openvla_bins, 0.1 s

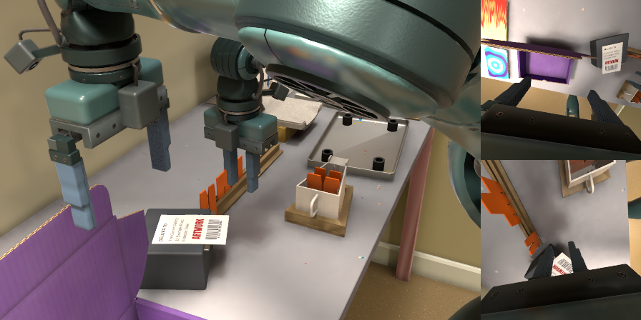R 4 33 823, 4 87 49, 81 26 -53, 30. L -118 26 514, 4 87 48, 47 -44 76, 110. Base. Camera 555, -4 -87 -48

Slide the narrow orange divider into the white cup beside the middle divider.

118 126 136 128 128 128 69 128 128 128 128 128 128 255 128 128 128
